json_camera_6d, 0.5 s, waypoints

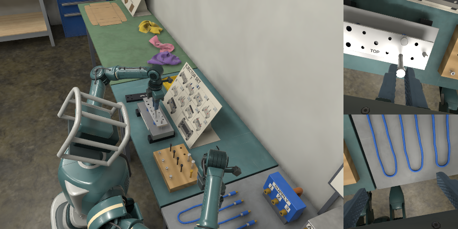R 131 294 1004, -5 73 69, 40 64 -66, 110. L -83 -43 1420, -4 73 68, 38 64 -66, 14. Base. Camera 1140, 5 -73 -68
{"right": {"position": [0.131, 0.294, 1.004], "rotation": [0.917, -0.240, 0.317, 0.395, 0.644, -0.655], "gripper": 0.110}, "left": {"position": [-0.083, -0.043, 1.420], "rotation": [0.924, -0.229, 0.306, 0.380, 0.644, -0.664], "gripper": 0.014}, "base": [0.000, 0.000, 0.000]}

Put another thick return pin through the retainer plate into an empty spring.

{"right": {"position": [0.131, 0.294, 1.004], "rotation": [0.917, -0.240, 0.317, 0.395, 0.644, -0.655], "gripper": 0.110}, "left": {"position": [-0.085, -0.017, 1.445], "rotation": [0.924, -0.230, 0.306, 0.380, 0.644, -0.664], "gripper": 0.000}, "base": [0.000, 0.000, 0.000]}
